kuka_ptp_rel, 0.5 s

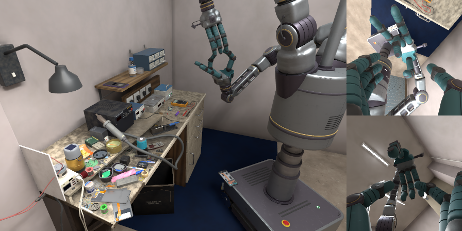R joints 9 113 33 78 70 109 -3, 481 288 1215, 0 31 95, 1 95 -31, 58, tips 0 -44 218, 37 159 211, 0 42 221, -37 165 206. L joints 2 11 -14 113 -2 63 145, 492 300 1251, -13 -30 -95, 93 -38 -1, 144, tips 0 87 232, 37 -85 235, 0 -85 235, -37 -85 234. Torso joints 240. Camera -701 1115 1503, 81 -34 -47, -39 -92 -1

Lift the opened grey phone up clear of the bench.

R: PTP_REL {A1 0.11, A2 2.44, A3 0.74, A4 -4.08, A5 -0.68, A6 3.41, A7 2.06}
R: GRIP(58.2)
L: PTP_REL {A1 1.18, A2 0.47, A3 -0.24, A4 -1.72, A5 -0.95, A6 2.15, A7 -4.82}
L: GRIP(148.9)
L: SET_thumb({thumb_x 0.0, thumb_y 4.5, thumb_z -0.3})
L: SET_index({index_x 0.0, index_y -4.0, index_z 0.0})
L: SET_middle({middle_x 0.0, middle_y -4.4, middle_z 0.1})
L: SET_ring({ring_x 0.0, ring_y -4.0, ring_z 0.0})
